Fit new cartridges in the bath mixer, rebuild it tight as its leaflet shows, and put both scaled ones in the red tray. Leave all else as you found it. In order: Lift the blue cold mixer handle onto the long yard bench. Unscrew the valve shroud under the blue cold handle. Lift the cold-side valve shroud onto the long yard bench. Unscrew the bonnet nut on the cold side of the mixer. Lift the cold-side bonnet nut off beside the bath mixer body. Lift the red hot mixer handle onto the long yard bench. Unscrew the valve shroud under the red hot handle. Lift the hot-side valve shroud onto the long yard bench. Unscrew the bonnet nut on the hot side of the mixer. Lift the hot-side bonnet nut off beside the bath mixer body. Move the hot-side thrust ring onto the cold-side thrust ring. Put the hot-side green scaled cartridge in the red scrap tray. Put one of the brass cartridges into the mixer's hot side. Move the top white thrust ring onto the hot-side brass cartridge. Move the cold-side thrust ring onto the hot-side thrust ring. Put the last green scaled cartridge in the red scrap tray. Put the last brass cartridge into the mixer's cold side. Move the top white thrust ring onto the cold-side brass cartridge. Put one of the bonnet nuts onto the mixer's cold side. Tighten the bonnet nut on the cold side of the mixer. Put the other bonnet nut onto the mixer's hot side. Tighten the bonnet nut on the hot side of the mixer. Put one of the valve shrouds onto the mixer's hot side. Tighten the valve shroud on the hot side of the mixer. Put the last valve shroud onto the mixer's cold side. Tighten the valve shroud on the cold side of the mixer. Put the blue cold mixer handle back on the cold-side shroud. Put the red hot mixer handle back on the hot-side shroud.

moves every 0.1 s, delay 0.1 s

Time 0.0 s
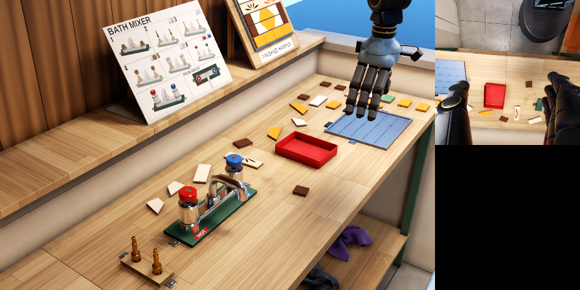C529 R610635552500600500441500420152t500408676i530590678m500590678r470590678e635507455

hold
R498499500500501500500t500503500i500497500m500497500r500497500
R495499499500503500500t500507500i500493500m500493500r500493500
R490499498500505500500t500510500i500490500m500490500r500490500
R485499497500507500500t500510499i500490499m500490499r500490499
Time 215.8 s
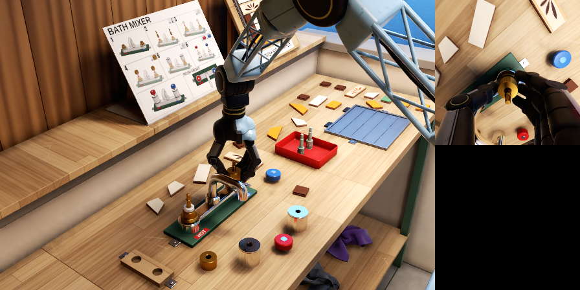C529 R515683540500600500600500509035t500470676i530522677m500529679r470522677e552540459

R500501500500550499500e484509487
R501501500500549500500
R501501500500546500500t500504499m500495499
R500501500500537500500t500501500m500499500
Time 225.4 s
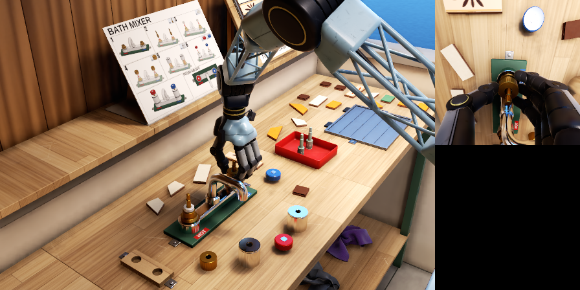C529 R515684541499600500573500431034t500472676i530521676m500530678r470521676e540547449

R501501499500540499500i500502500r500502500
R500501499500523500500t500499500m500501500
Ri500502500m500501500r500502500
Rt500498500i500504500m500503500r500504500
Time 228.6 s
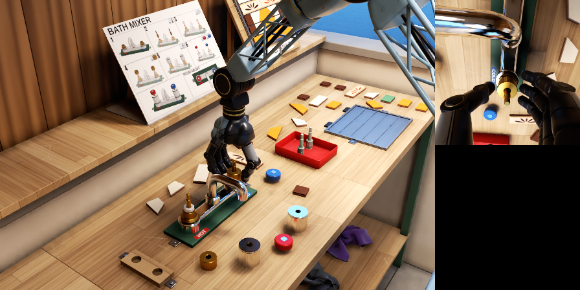C529 R515684540500600501410500543050t500462676i530535678m500536678r470535678e576537479

R500500500500449500500
R500500500500449500500
R500500500500449500500e522506519
R500500500500449500500
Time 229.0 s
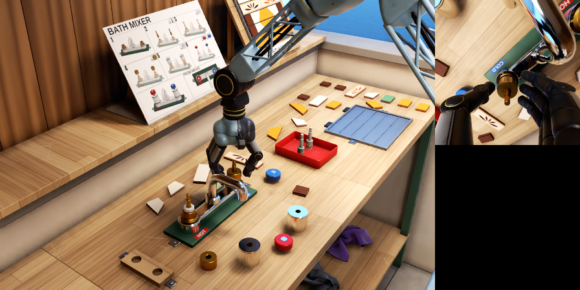C529 R515684540500600501402500480050t500462676i530535678m500536678r470535678e582538484

R501500501500449500500
R500500500500449500500
R500500500500450500500
R500500500500451500500
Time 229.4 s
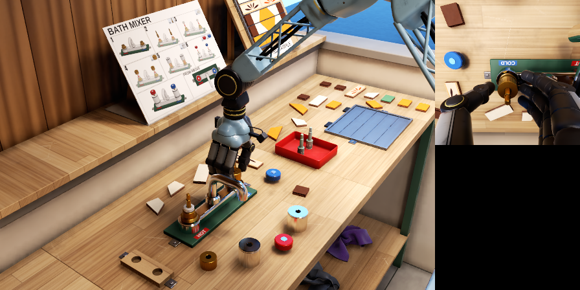C529 R515684540500600500442500418050t500462676i530535678m500535678r470535678e590541491

R500500500500451500500
R500500500500451500500
R500500500500451500500
R501500500500451500500
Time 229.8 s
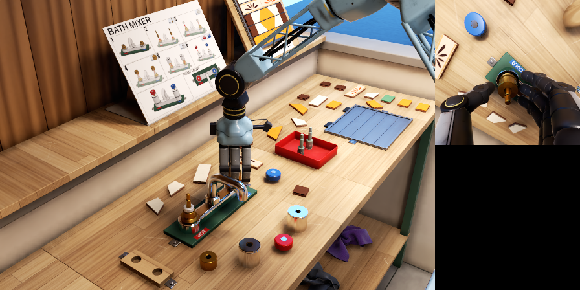C529 R515684540500600500510500401050t500462676i530535678m500536678r470535678e598545498

R500500500500451500500t500502500i500498500m500497500r500499501
R500500499500452500500t500506500i500495500m500494500r500496501
R499500500500453500500t500509500i500491500m500491500r500492500
R500500500500463500500t500511500i500489500m500489500r500489500
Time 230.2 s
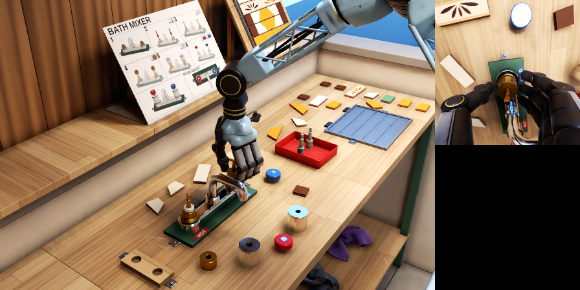C529 R515684540500600500578500438043t500465676i530532678m500532678r470533678e606551505

R500500500500481500500t500512500i500489500m500493500r500489500
Rt500503499i500500499m500497499r500500499
Rt500511495i500499498m500492496r500499498
Rt500518492i500496497m500487495r500496497
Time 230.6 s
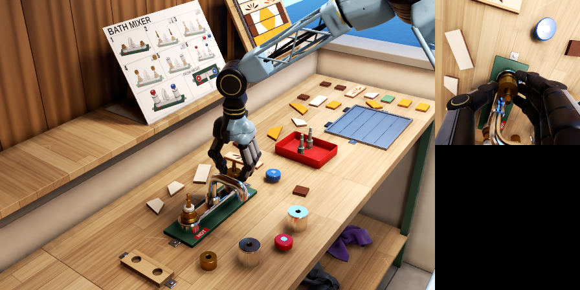C529 R515684540500600500591500460036t500470677i530523678m500529679r470523678e607553506

R501500500500511500500t500520492i500494498m500487496r500493498
R501500499500529500500t500521493i500493499m500484496r500493499
R501499499500543500500t500520493r500495499e489488489
R501499499500548500500
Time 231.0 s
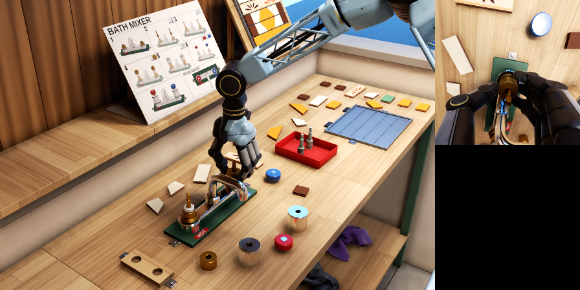C529 R515684540500600500583500444034t500472675i530518675m500530678r470518675e605551505

R501499499500550500500m500482495
R501499498500550500500
R501499498500550500500
R500499498500550500500
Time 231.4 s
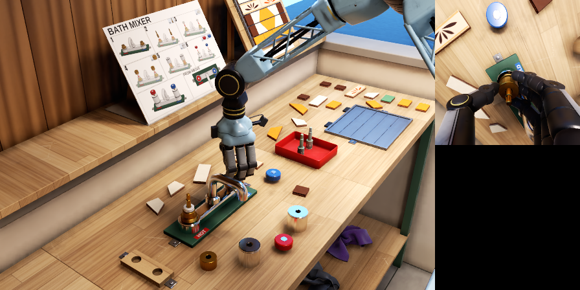C529 R515684541500600500527500404034t500473675i530516675m500530679r470516675e599547500

R500499498501551500500
R500499498501551500500
R499499498500551500500t500520493i500499500m500480495r500498500
R499499498500551500500
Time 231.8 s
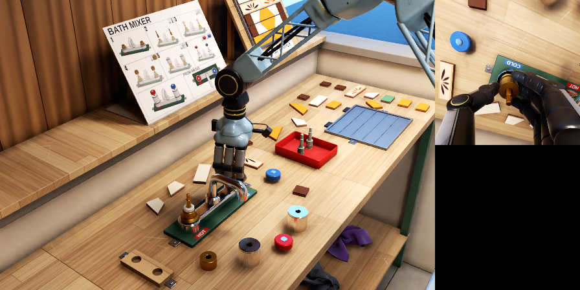C529 R515684541500600500457500410034t500473675i530516675m500530679r470516675e592542493

R498499499500552500500
R498499499501552500500
R497500499501552500500
R497500499500552500500
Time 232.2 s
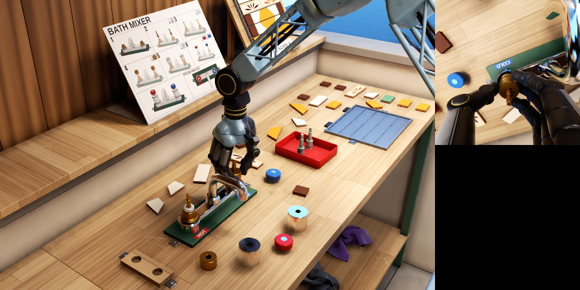C529 R516684540500600499407500462033t500474675i530515675m500531679r470514675e585539487

R497499500500553500500
R497500500500553500500
R497500501500553500500
R497499501500552500500
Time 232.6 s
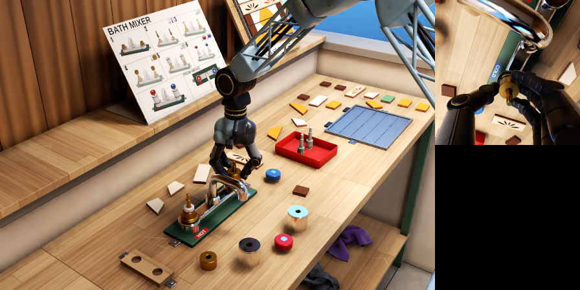C529 R516684540500600499406500535033t500473675i530515675m500530679r470514675e577537480

R497500502500552499500
R498500502500552499500e482501485
R498500502500553500500
R499500503501553500500
